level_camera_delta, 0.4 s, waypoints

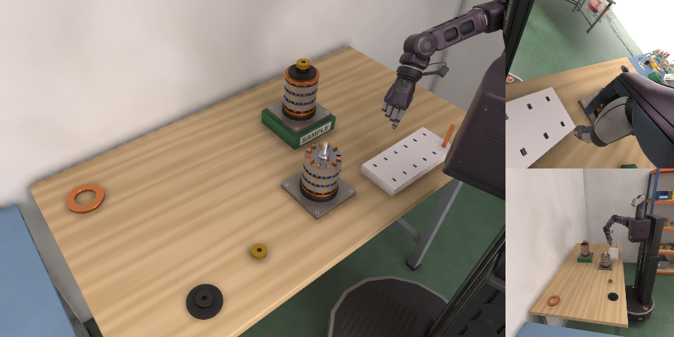R 388 726 875, -3 100 -4, -48 -5 -87, 9, tips 13 24 105, 13 55 105, 5 36 62, -9 34 55, -18 33 50. Base. Camera 891, 0 72 69, 100 0 0

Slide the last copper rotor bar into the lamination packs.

R663520544503543496500t500500500i500500500m500500500r500500500l501500500 B500500500
